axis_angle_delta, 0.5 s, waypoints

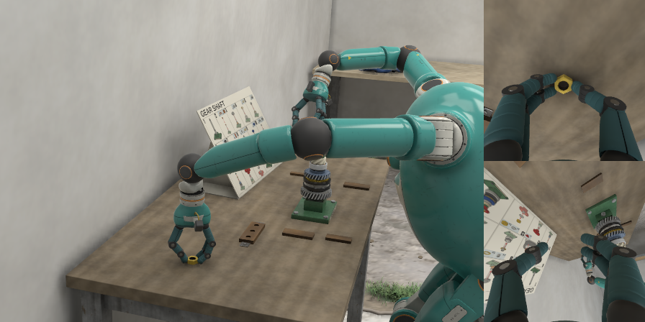R 481 -228 206, 19 57 -80, -88 45 11, 50, tips 0 -34 145, 12 33 146, -12 34 147. L 602 437 15, 0 -1 -100, 85 52 -1, 21, tips 0 19 144, 12 -19 145, -12 -19 145. Camera 60 1807 766, 28 -91 -32, -95 -31 3

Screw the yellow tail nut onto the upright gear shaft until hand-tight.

right position: 0.0 0.0 0.0; gripper: 5.1; thumb: 0.0 0.0 0.0; index: 0.0 0.0 0.0; middle: 0.0 0.0 0.0
left position: -0.1 -0.2 1.6; rotation: -0.04 0.25 0.97 0.3; gripper: 0.6; thumb: 0.0 -1.0 -0.3; index: 0.0 0.7 -0.2; middle: 0.0 0.9 -0.2
